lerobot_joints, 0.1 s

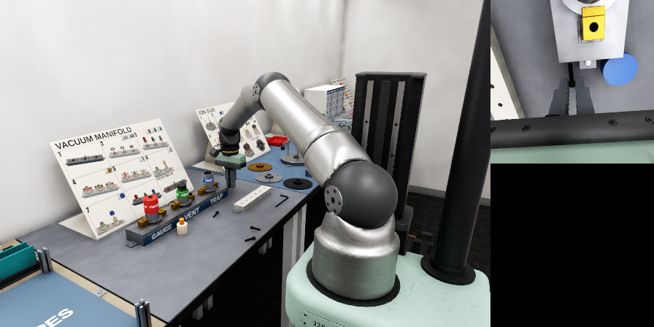R joints 128 63 3 57 -3 60 -125, -370 -550 30, 0 0 -100, 0 -100 0, 9. Torso joints 514. Base. Camera 582 109 494, -81 -50 -31, -53 85 -1
{"j1.pos": 128.0, "j2.pos": 63.1, "j3.pos": 2.7, "j4.pos": 57.1, "j5.pos": -2.7, "j6.pos": 59.9, "j7.pos": -125.1, "grip.pos": 8, "t1.pos": 513.5, "forward.pos": 0.0, "left.pos": 0.0, "turn_left.pos": 0.0}

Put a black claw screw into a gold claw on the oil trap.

{"j1.pos": 127.4, "j2.pos": 62.3, "j3.pos": 2.7, "j4.pos": 58.8, "j5.pos": -2.7, "j6.pos": 59.0, "j7.pos": -124.6, "grip.pos": 0, "t1.pos": 513.5, "forward.pos": 0.0, "left.pos": 0.0, "turn_left.pos": 0.0}
